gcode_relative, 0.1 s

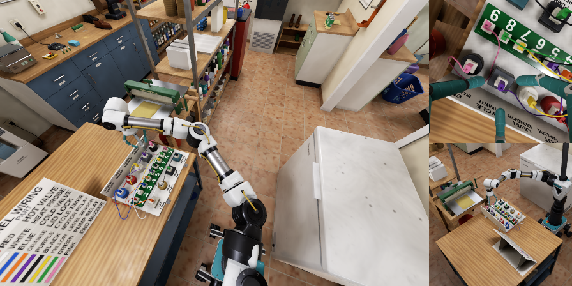R 739 -390 161, 0 2 -100, -1 100 2, 55, tips 0 -33 200, 29 17 199, -30 17 199. Base. Head -71 56. Camera 183 -74 902, 17 -53 -83, -95 -32 0

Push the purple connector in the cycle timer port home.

G91 G1 X-24.4 Y-12.2 Z5.4 A0.0 B0.0 C0.0 S54.8
